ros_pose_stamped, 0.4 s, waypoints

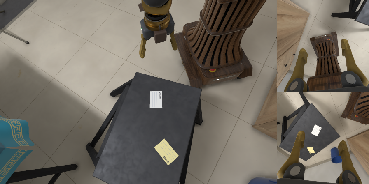R 348 -490 274, 0 0 -100, 0 100 0, 100. L 428 -48 285, 0 0 -100, 0 -100 0, 100. Camera 670 -559 698, -39 -6 -92, 19 97 -14
right_pose: {position: {x: 0.3478, y: -0.4897, z: 0.2736}, orientation: {x: 0.000, y: -1.000, z: -0.001, w: 0.000}}
right_gripper: {position: 0.1000}
left_pose: {position: {x: 0.4284, y: -0.0478, z: 0.2850}, orientation: {x: -1.000, y: -0.001, z: 0.000, w: 0.000}}
left_gripper: {position: 0.1000}

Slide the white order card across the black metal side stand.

right_pose: {position: {x: 0.3525, y: -0.4910, z: 0.2631}, orientation: {x: 0.017, y: -1.000, z: 0.017, w: -0.009}}
right_gripper: {position: 0.0587}
